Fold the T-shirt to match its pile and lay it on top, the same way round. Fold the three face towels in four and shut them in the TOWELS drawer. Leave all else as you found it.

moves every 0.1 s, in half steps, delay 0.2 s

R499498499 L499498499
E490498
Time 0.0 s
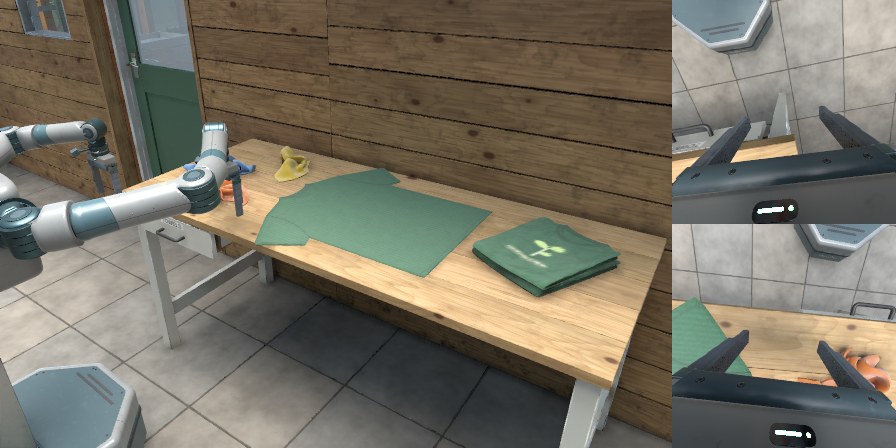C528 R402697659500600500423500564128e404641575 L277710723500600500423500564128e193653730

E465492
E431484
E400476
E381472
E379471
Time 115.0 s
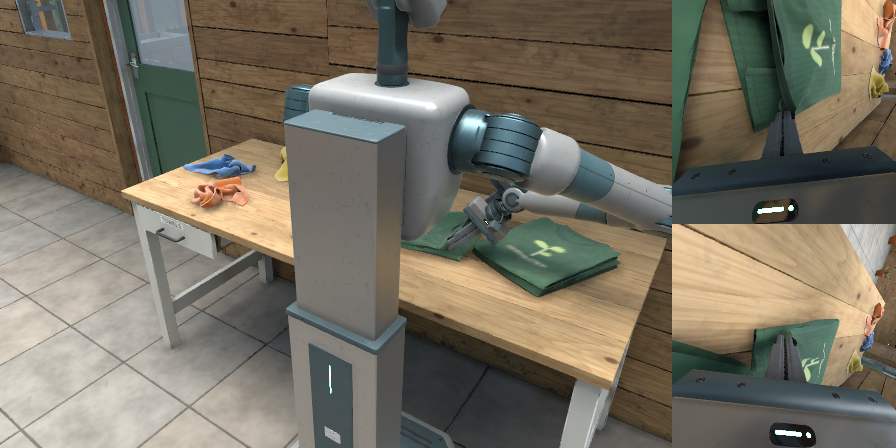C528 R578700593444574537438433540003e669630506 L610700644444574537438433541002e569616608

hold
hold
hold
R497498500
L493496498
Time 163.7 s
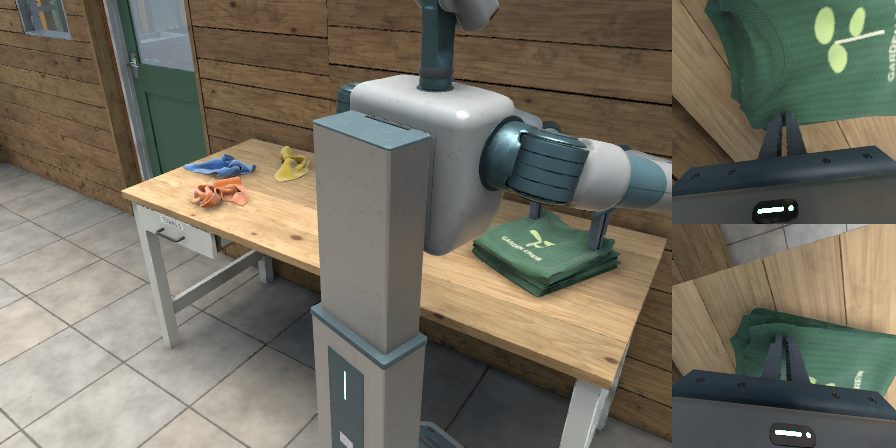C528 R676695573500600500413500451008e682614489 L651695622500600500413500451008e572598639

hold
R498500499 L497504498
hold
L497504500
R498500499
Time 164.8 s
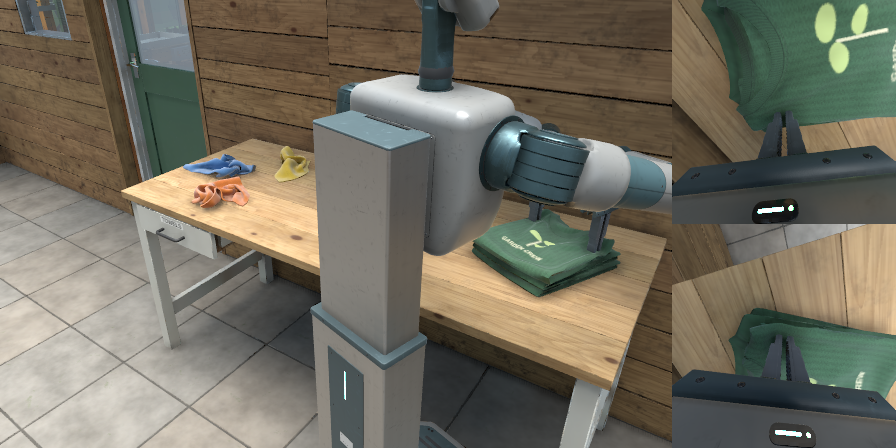C528 R676695573500600500413500451009e682615489 L651696622500600500413500451008e572599639

R505500503 L508500503
R508500503500500500507 L508500503500500500507
R509500504 L508500506
R509498504500500500507 L508500506501500498507
R509498504 L509500504
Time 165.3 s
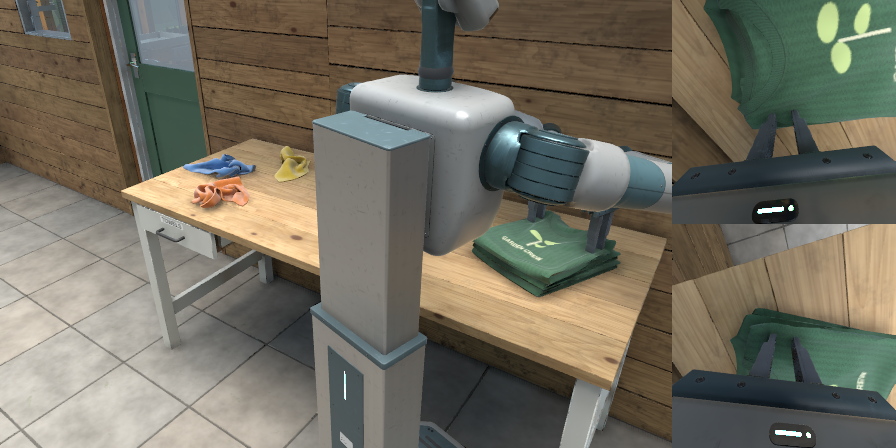C528 R677696574500600500413500451029e681615490 L652696623500600500413500451029e573600638

R508498506500500500507 L509500504501500498508
R508498506 L509500504
R508500506500500500508 L509500504500500500507
R509500504 L509500504
R509500504500500500507 L509500504500500500507
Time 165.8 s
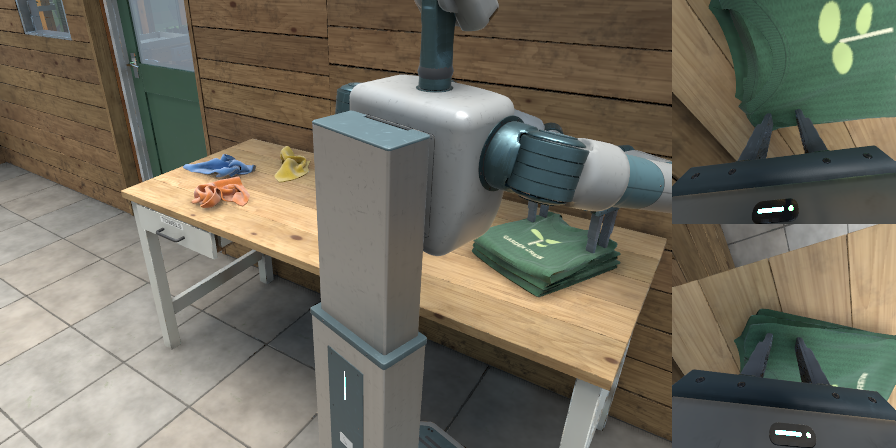C528 R679695575500600500413500451051e681614491 L654696624500600500413500451050e574600637

R509498504 L509500504
R508498506501500498507 L508500506500500500507
R508500506 L508500506
R508500506500500500507 L508498506500500500508
R509500504 L509498504
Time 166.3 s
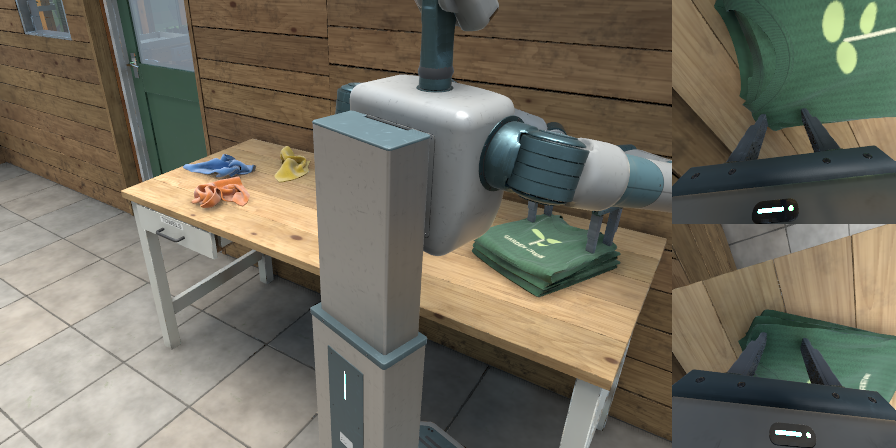C528 R681695576500600500413500451064e681614492 L656696625500600500413500451063e576601635

R508498503500500500507 L508498503500500500506
R508498503 L508498503
R508498503 L505498503
L503498502
hold
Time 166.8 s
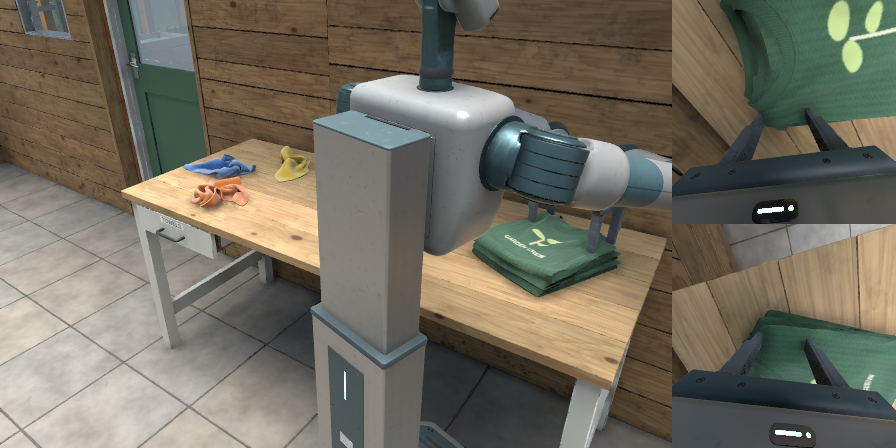C528 R683696577500600500413500451078e680614493 L658696626500600500413500451077e578601634

hold
hold
R498474499 L498474499
R498450499500502500496 L498452499501500498497
R498432499500504500500 L498432499501504498497
R498428496500510500490 L494428498501510498491
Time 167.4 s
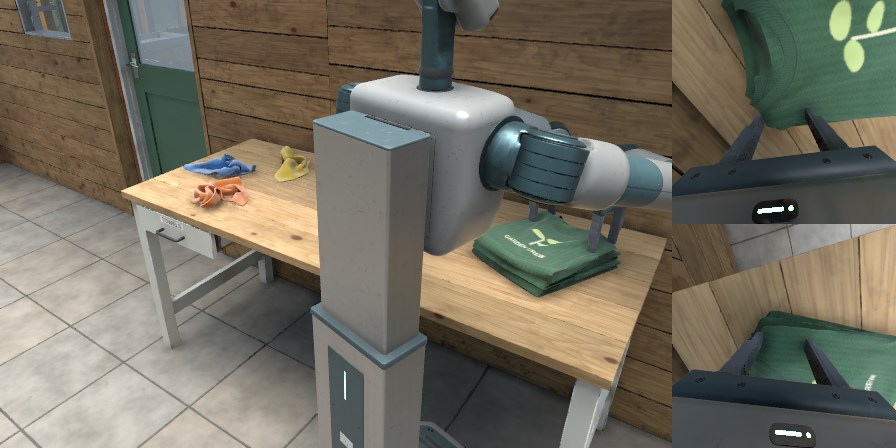C528 R683694577500600500413500451078e681613493 L659695627500600500413500451077e577600634

R498432489498520499492 L487430498500520500500e491460513
R500436483498528499493 L478434499500530500492e486458517
R501436474500534500500 L470436498500534500500
R500436466500536500493 L461436497500536500492
R502436460500536500500e517466465 L454436499500534500500
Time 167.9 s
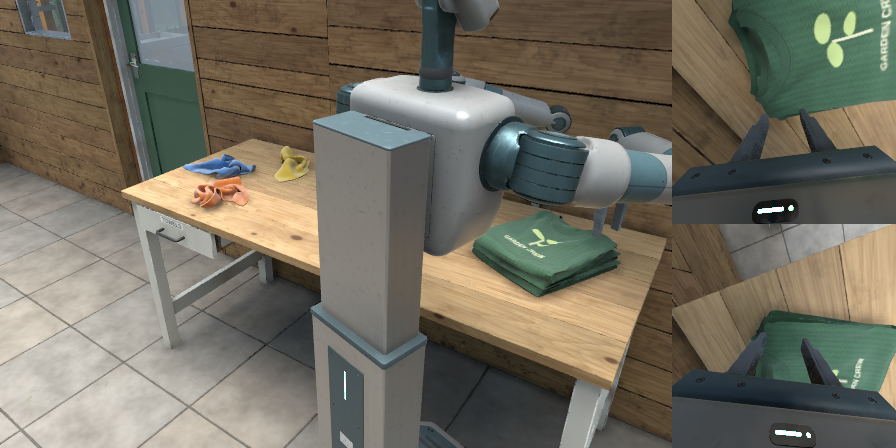C528 R683681576500600500408500461057e683607490 L657682627501600501408501461058e574591639

R502438460500532500500e516466467 L454438499500532500500
R502454470500522500500e511476478 L464456499499522502500
R498474482
hold
hold
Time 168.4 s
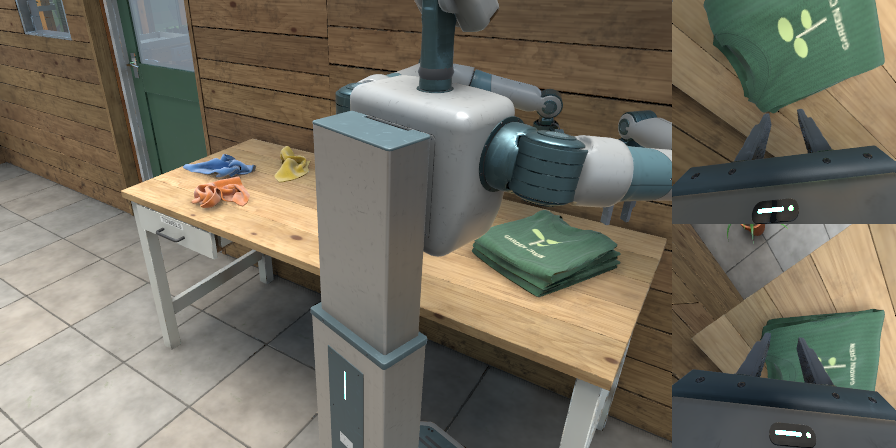C528 R684670569500600500402501481050e686601483 L649670627501600501402501481050e567585644

hold
hold
hold
B499503501
B498508502
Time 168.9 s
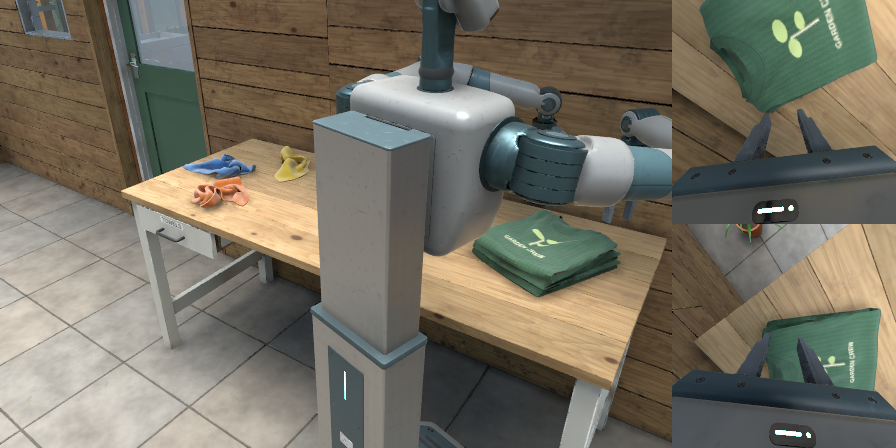C528 R684669569500600500402500482050e686601483 L649670627500600500402500482050e567584644

B497515503
B496521504
R493496503498500499500 B495527505
B494533506
R497498500 B493539508
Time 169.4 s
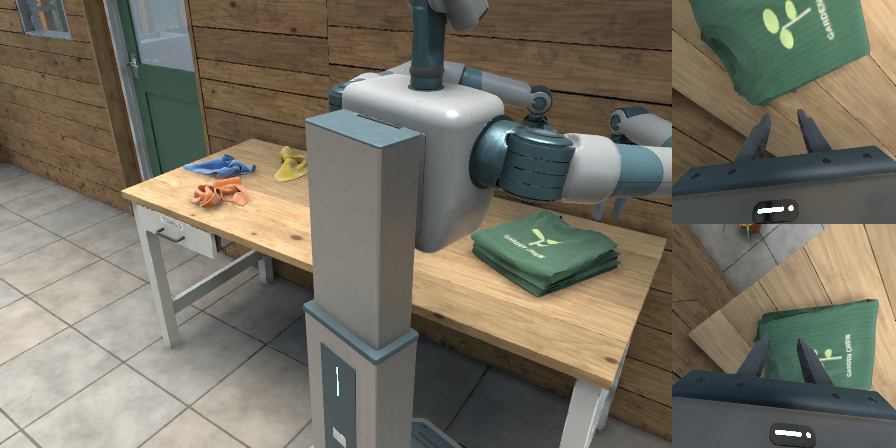C528 R676669576500600500402500481050e680601491 L640670634500600500402500481050e558584650

B491544509
B490548510
B489552510
B489557511
B488561512
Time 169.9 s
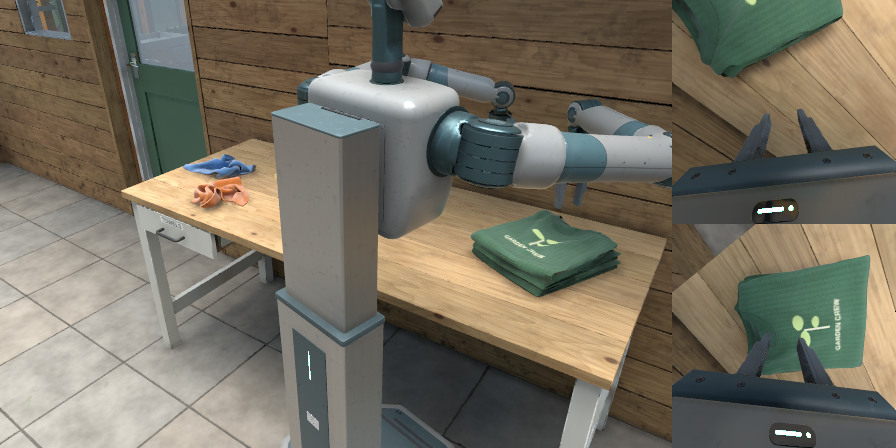C528 R655669597500600500403500477050e661601512 L617670653500600500403500477050e534584667

B487564513
B486566514
R496496499 B486569515
B486571515
B485572514
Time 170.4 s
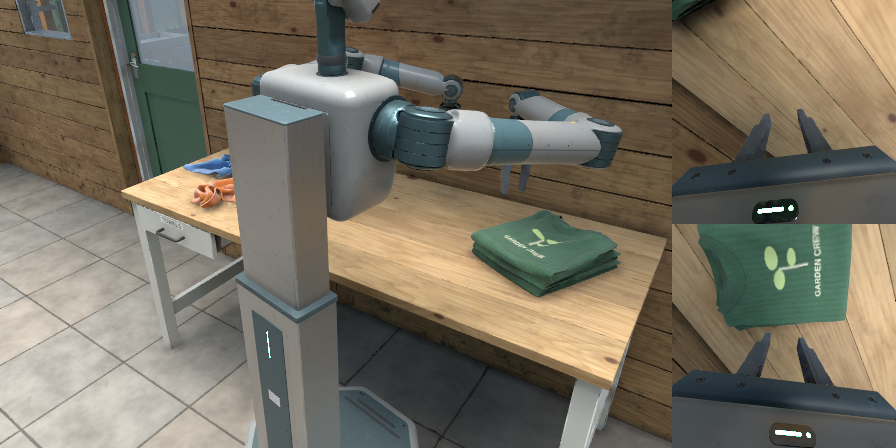C528 R622669625500600500404500472050e633601541 L582670680500600500404500473050e498584689

B485572514
B485573515
B485573515
B485572515
B486570514
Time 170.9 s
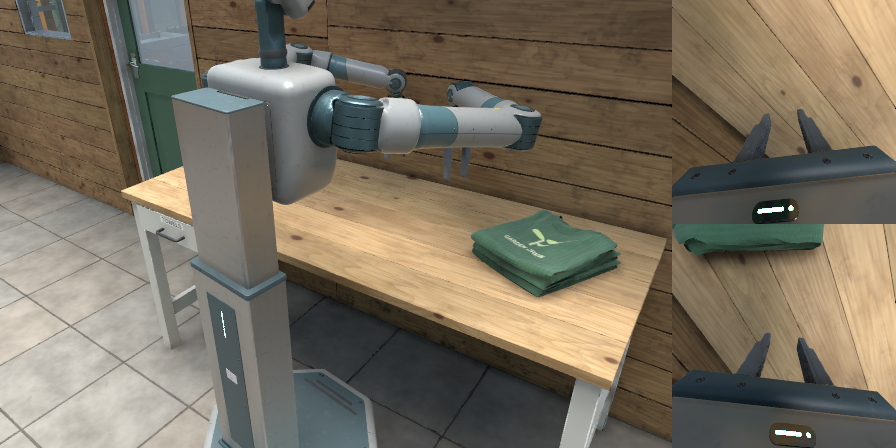C528 R584669656500600500405500467050e599601572 L541670708500600500405500467050e457584712

B486568514
B487566513
B487563513
B488559512
B489556512
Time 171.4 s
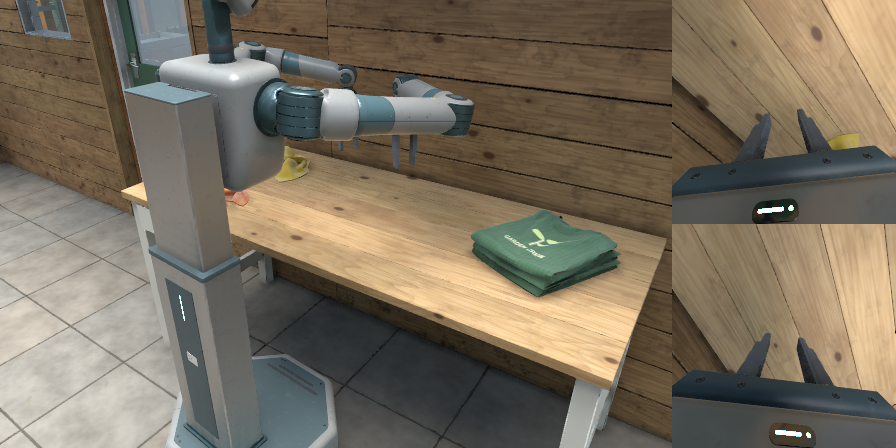C528 R547669682500600500407500463050e567601599 L501670732500600500407500463050e417584732

B490552511
B490547509
B492542508
B493536507
B494531507
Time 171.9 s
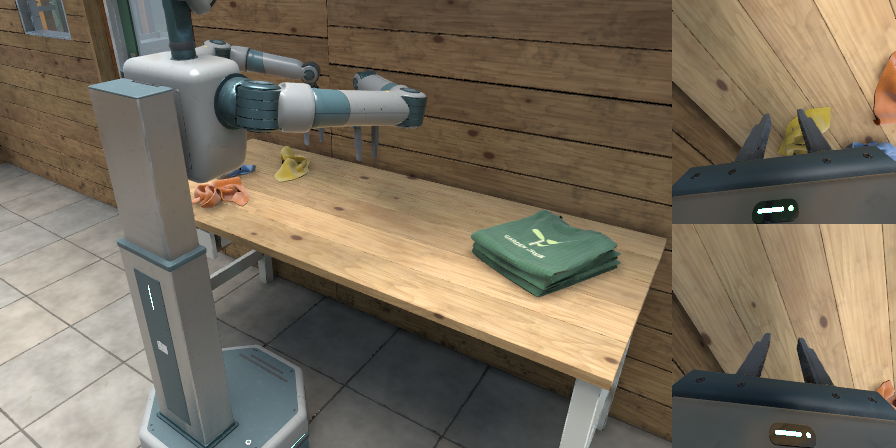C528 R519669700501600500409500459050e542601617 L471670748501600500409501459050e387585745

B495525505
B496519504
B497513503
L502496496 B499507502
hold
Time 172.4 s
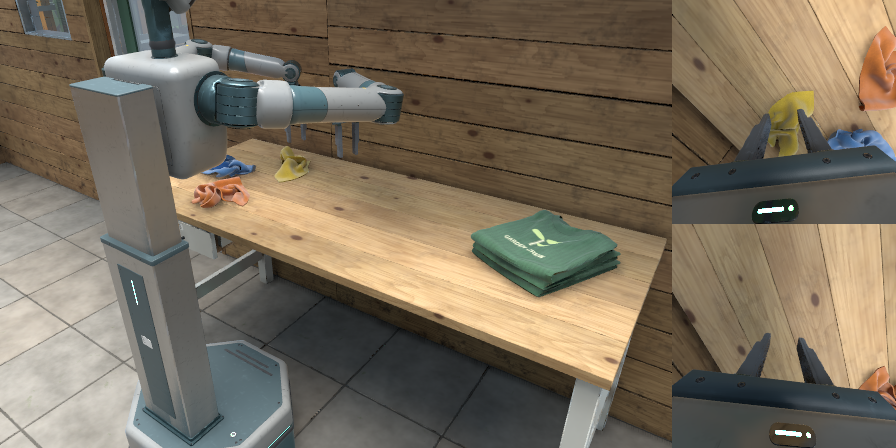C528 R506669708501600500410500457050e530601626 L457670755501600500410501457050e373585751

hold
hold
hold
hold
hold
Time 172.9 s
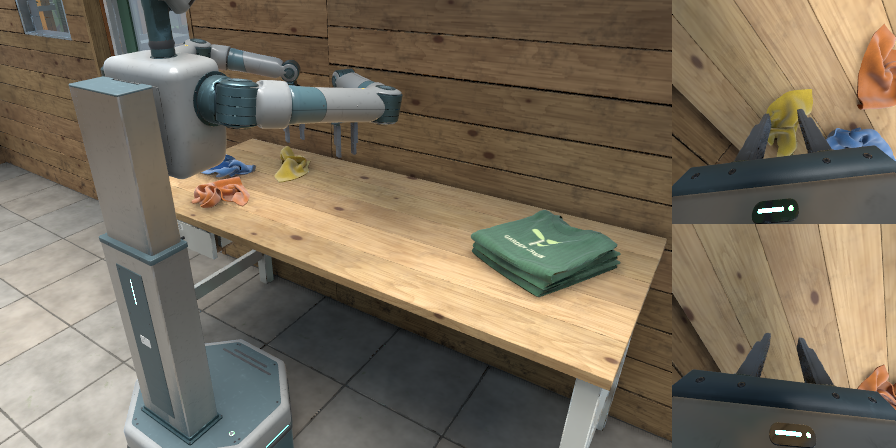C528 R506669708500600500410500457050e530601626 L457670755500600500410500457050e373584751

hold
hold
E502501
E518503
E546507
E571510
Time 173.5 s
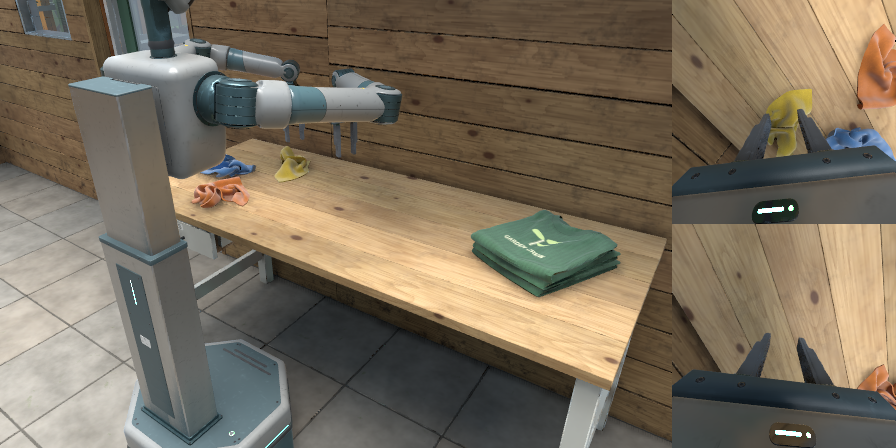C528 R506669708500600500410500457050e530601626 L457670755500600500410500457050e373584751

E579511
E562509
hold
hold
hold
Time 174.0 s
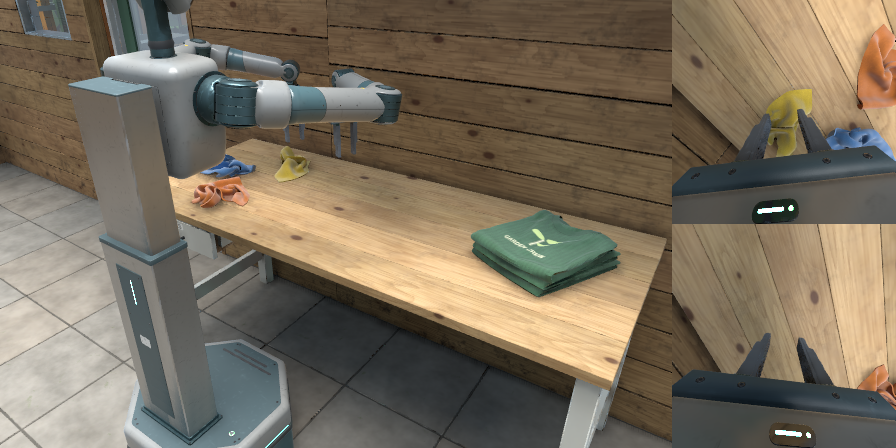C528 R506669708500600500410500457050e530601626 L457670755500600500410500457050e373584751

hold
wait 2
R497498497 L495498498500502500500
R485498493500504500500 L484498497500516500500
R472500486500508500500 L470498498500530500500
R462500482500512500500 L459498497500542500500
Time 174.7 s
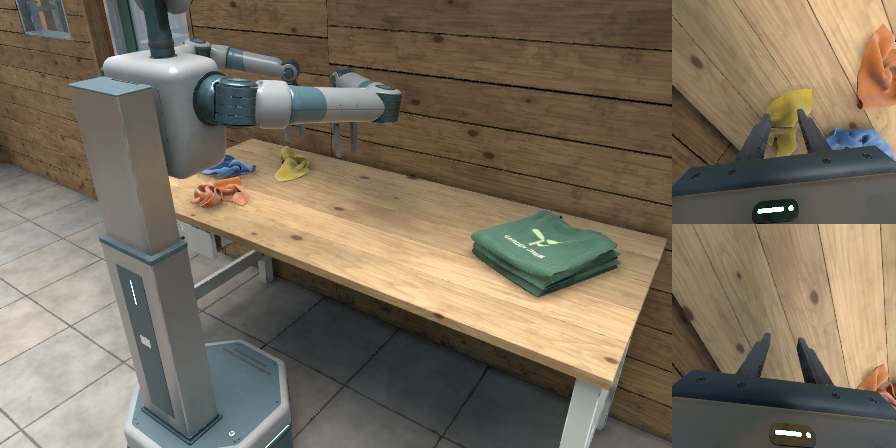C528 R505669708500600500409500458050e530601626 L456670755500600500409500459050e372584751

R457500481500514500497 L453500497500548500497
R455500480500514500500 L452500496500550500500
R455502482500514500500 L453500497500550500500
R454502482500514500500 L454502497500550500500
R454502482500514500500 L454502495500550500500e465496508
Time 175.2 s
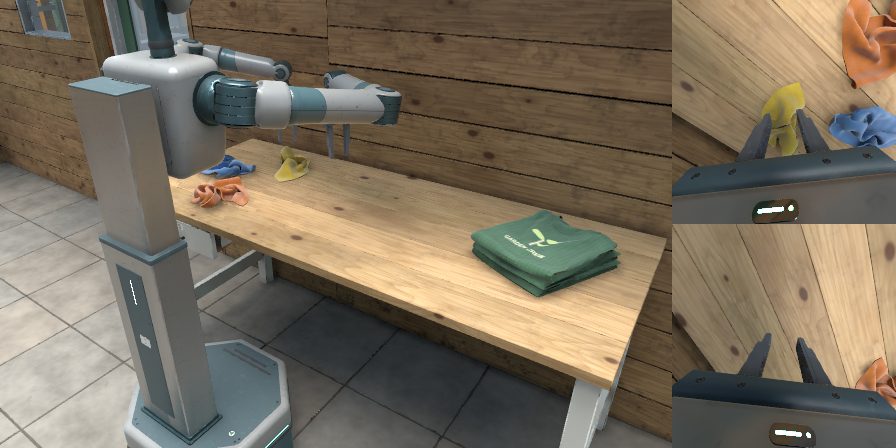C528 R497670705501600500406501466047e530603626 L448670755501600500401501489047e364585753

R453502480500514500500 L454502495500550500500
R453502480501514502497 L454502495501550502497
R454504482501514502497 L454502495501550502500
R452504483501514502500 L458502494501550502500
R452504485500514500500 L458502495500550500500
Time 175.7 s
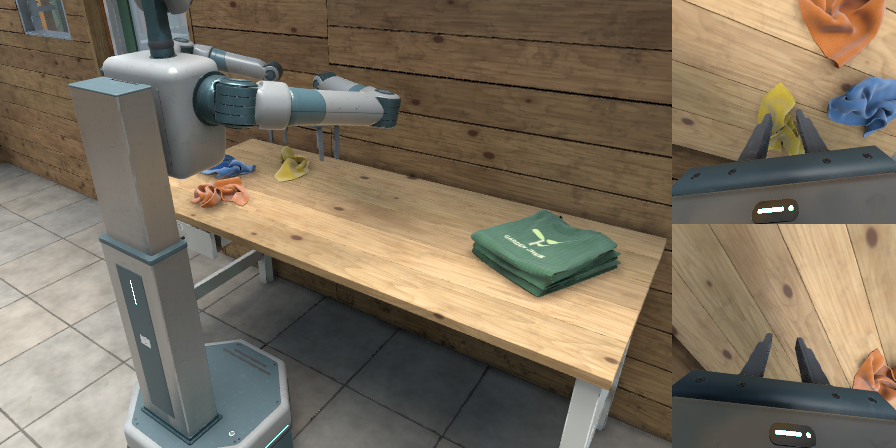C528 R488671701500600500403500475044e529605626 L439671754501600500403500524044e355584755

R452504485500514500500 L458502495500550500500
R452504485500514500500 L458502495500550500500
R450504484498514501500 L459504493500550500500
R450506484498514501500 L461504490499550503500
R450506485500514500497 L461504492501550502497e471498502
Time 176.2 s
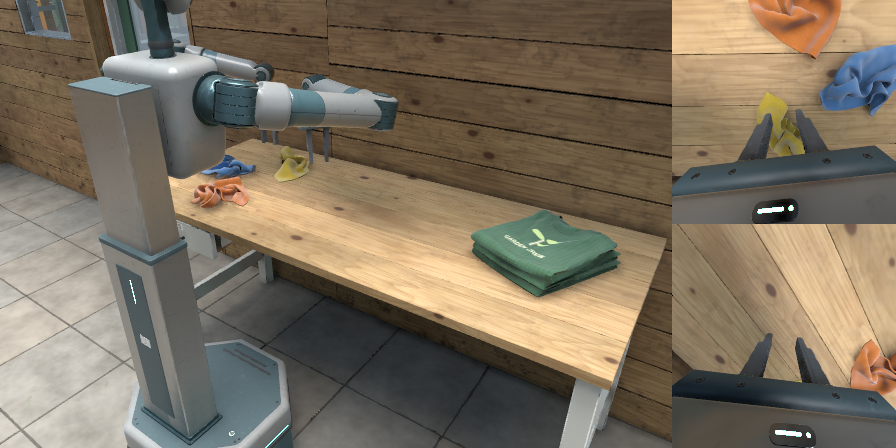C528 R479672699500600500401500485044e527607628 L431672754501600500417500555044e347585756

R450506485500514500500 L463504492501550502500e473498501
R451504487500514500500 L463504492500550500500e473498501
R449504488500514500500e486508520 L465504491500550500500
R449506486501514502500 L463504492500550500500
R447506487501514502500 L465504491500550500500
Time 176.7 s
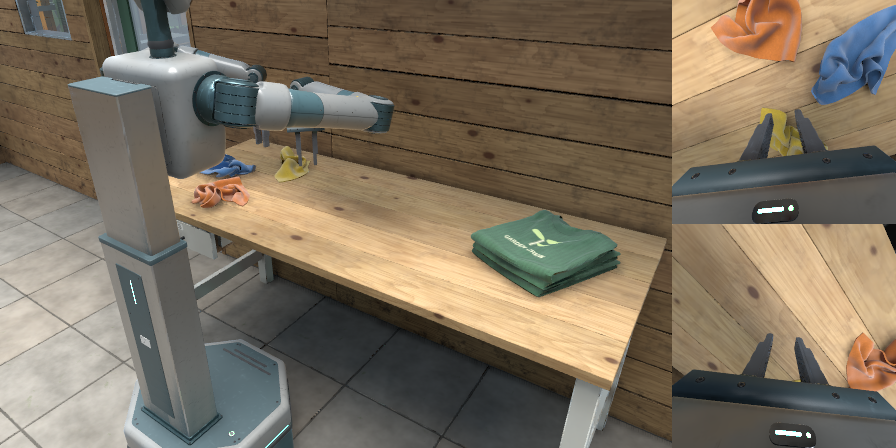C528 R469673696500600500400500494041e524610632 L423673753500600500441500581041e341584756

R442506486501514502497 L464506487500550500497
R436508486500514500497 L461508486500550500500
R432510486500514500500 L459508485501550502500
R426510488500514500500 L457510485501550502500
R422510489500514500500 L457510485501550502500
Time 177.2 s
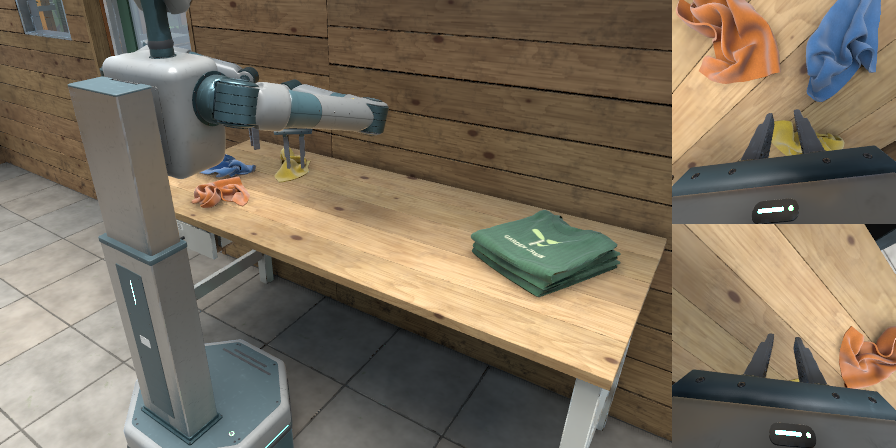C528 R458675694500600500400500504038e520613637 L416675751501600500472500596038e334585756

R418512488500514500500 L456512483500550500500
R415512487500516500500 L455512482500548500500e463502496
R416514489500516500500 L455512482500550500500e469498496
R416514491500514500497 L458512483500550500497
R416514491501514502500 L460514482500550500500
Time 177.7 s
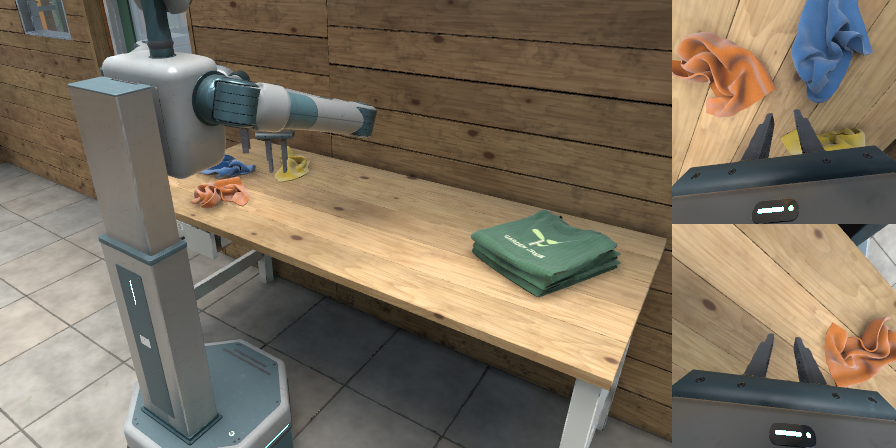C528 R442678693501600500401501515038e511618645 L407678748500600500506500600038e326585755

R419514492501514502500 L461514484500550500500
R421514493501514502500 L464514483500550500500
R424514495500514500500 L467514484500550500500
R428516495500514500500 L469516485501550502500
R435516495500516500497 L474516486501550502497
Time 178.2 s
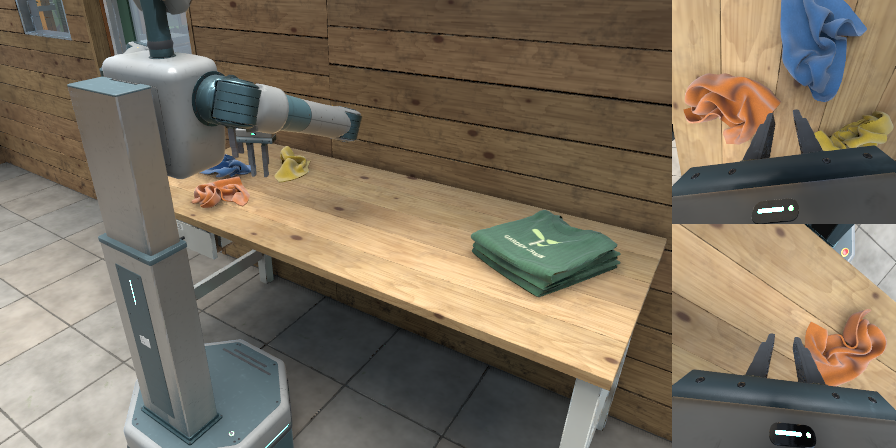C528 R426681692500600500403500524035e500624653 L400681745501600500539500592035e319586754

R444516498500516500500 L477516489501550502500
R451516500500516500500e460514520 L483514489500550500500
R456518501500514500500 L489518491500550500500
R461522505503512501500 L492522494500550500500
R456536509503512501500 L494536496500550500500
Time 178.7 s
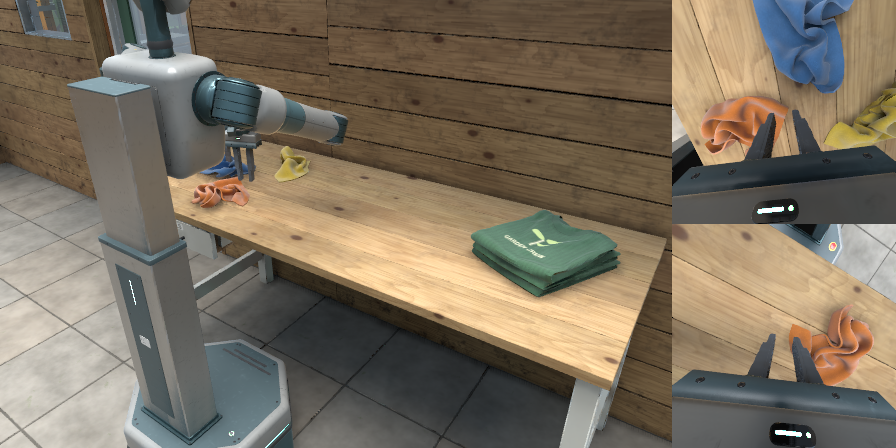C528 R414684692500600499406501534032e491627658 L395684743500600500568500573032e316587753

R454550514503510501500 L499550496500550500500e518520502
R458562513500510500500 L501562496500550500500e522526503
R468564511500508500500 L501564497500546500500e520524504
R480548505 L499548498500534500500
hold
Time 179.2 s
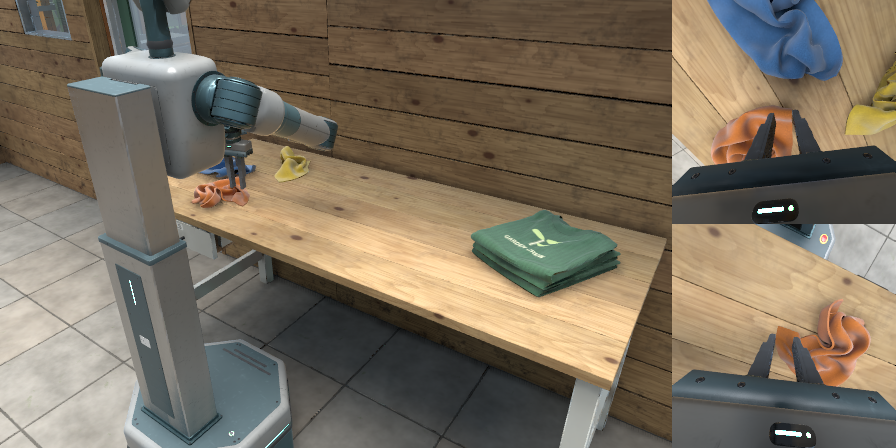C528 R406694694500600500409501541032e483634659 L395694743500600500589500546032e319591753

L499508496502508499500
R499502498
hold
L501498497
hold
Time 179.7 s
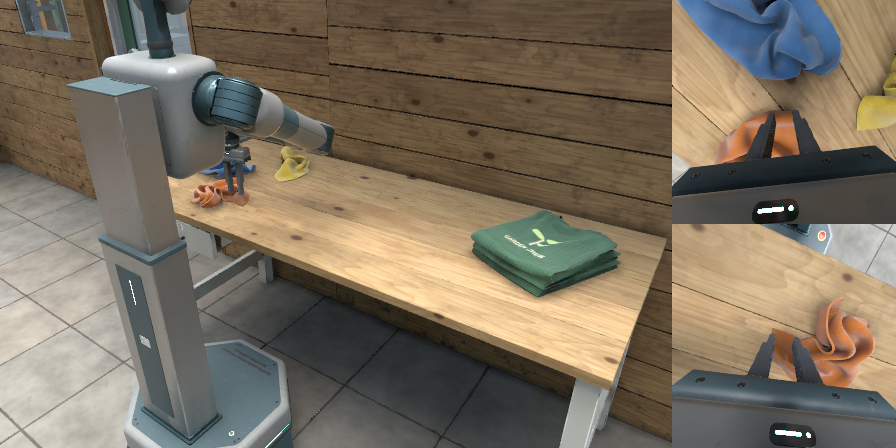C528 R405698695500600500409500542032e481636659 L395698743500600500592500538032e319592753

hold
L503498497
R502498495 L503498497
hold
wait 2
L501498497
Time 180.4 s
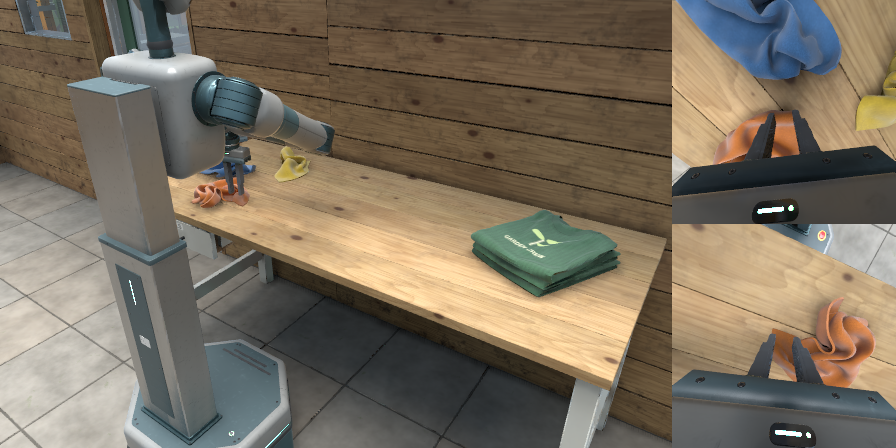C528 R405698695500600500409500542032e482636659 L395698743500600500592500538032e320593753

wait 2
R502498499500486500500 L496490499500490500500
R504498501500470500500 L489482500500478500500
R507498502500458500500 L483476500500470500500
R509498501500452500500 L480474498500466500500
R509498501502450499500 L478474497500464500500
R508498499500450500503 L478474497500464500500
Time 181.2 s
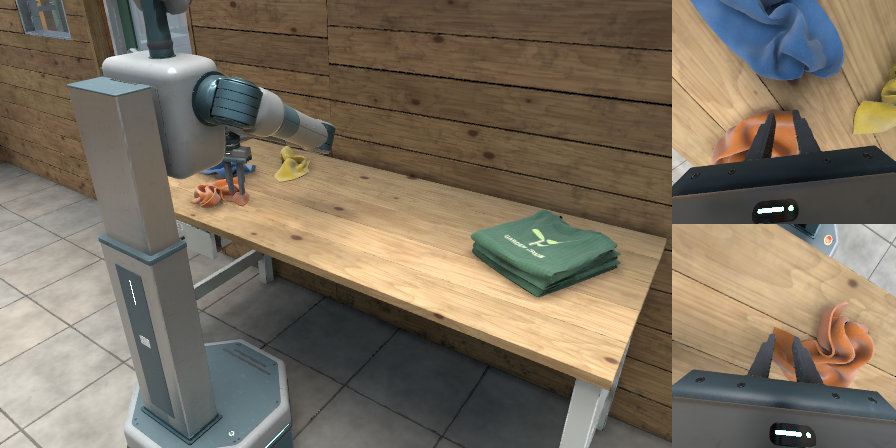C528 R406698695500600500404500528032e483633660 L394696743500600500588500548032e317592753

R506498500500450500500 L479476495500464500500
R506498500500450500500 L477476495500464500500
R507498502500450500500 L477478495501464502500
R506498500500450500500e509474507 L477480493500466500500
R506498500500450500500 L477480493500466500500
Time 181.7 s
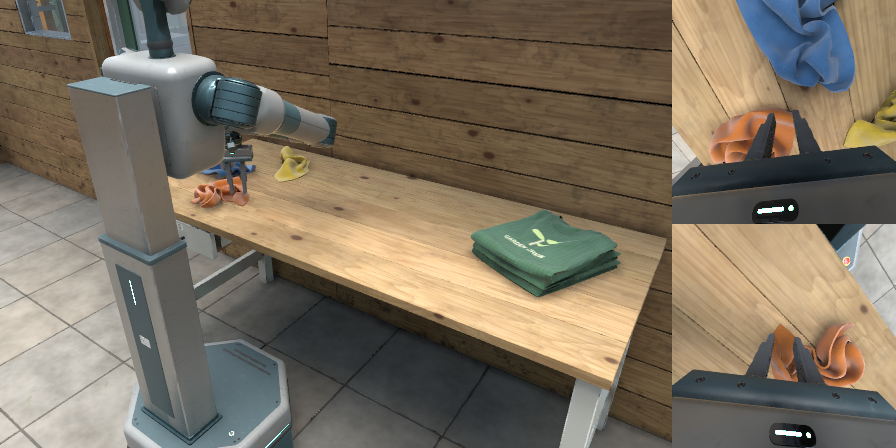C528 R407698696500600500400500493035e484629661 L389691743500600500573500568032e311591751

R506498500500450500500 L476482491500464500500
R504498501500450500500 L476482491500464500500
R504498501500452500500 L475484490500464500500
R504498501500456500500 L475486490500464500500e480494492
R504500499500460500500 L472486486501460502500
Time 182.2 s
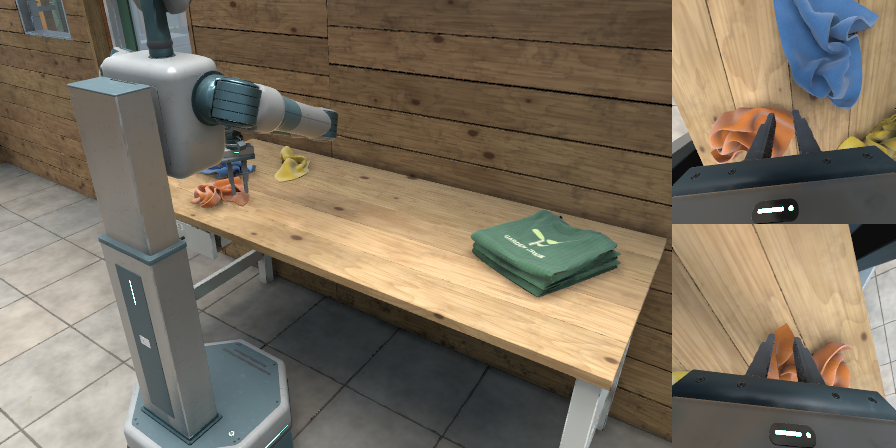C528 R408698696500600500408500460035e486625662 L384688742501600500554500584032e305590749

R502502499500466500500 L469486485501458502500
R502504499500472500500 L465484485500454500500
R503508501500478500500 L462486482498452501500
R503512501503480501500 L459486478498450501500
R503516501503480501500 L457488475498450501500
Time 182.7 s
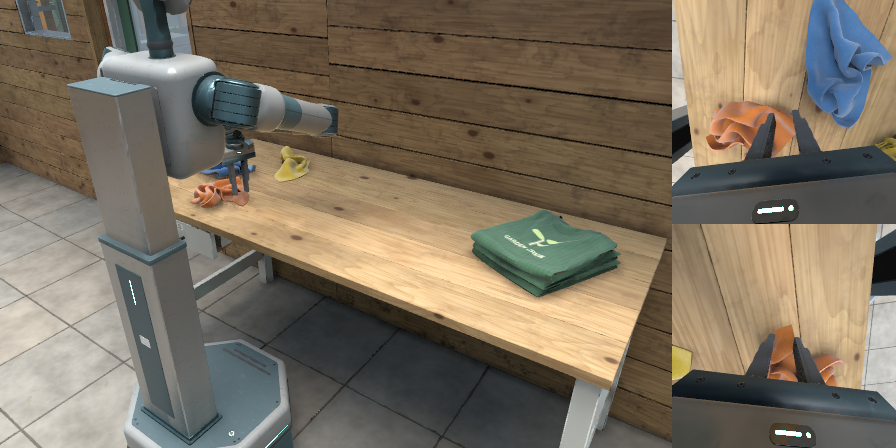C528 R409699697500600500421500438035e486623663 L379685740500600500529499596032e298589747

R504518501500480500500 L457488473500450500500
R504522499500480500500 L456490471500450500500
R502524499500480500500 L455490469500450500500
R502526499500480500500 L455492467500450500500
R502524499500482500500e496500501 L455494467500454500500e460496476
